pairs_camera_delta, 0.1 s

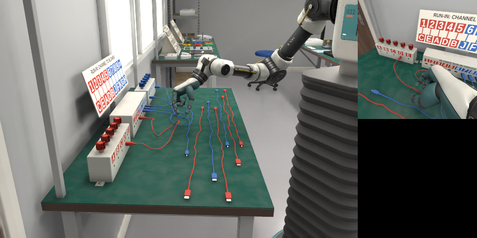R 13 -31 1233, -1 98 -19, -100 -1 4, 9, tips 15 30 124, 16 64 126, 6 44 74, -10 40 66, -22 39 59. Base. Camera 507, -1 -94 -35

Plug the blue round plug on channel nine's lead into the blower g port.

position x=-1 y=+1 z=+0 grip=+1 thumb thumb_x=+0 thumb_y=+0 thumb_z=+0 index index_x=+0 index_y=+0 index_z=+0 middle middle_x=+0 middle_y=+0 middle_z=+0 ring ring_x=+0 ring_y=+0 ring_z=-1 little little_x=+1 little_y=+0 little_z=-1 | base forward=+15 left=+46 turn_left=-0.1
